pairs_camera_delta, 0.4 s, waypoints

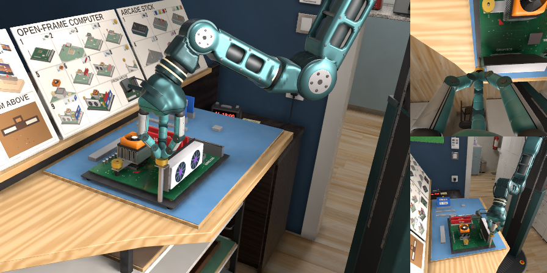R -90 29 930, -7 91 41, 86 -15 49, 0, tips 0 -6 153, 6 3 153, -6 3 152. Base. Camera 563, 7 -91 -41

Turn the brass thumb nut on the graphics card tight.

position x=+1 y=-2 z=+0 rotation rx=+1.0 ry=-13.2 rz=-5.8 grip=+14 thumb thumb_x=+0 thumb_y=+17 thumb_z=-9 index index_x=-21 index_y=-12 index_z=-14 middle middle_x=+19 middle_y=-11 middle_z=-14 | base forward=+0 left=+0 turn_left=+0.0
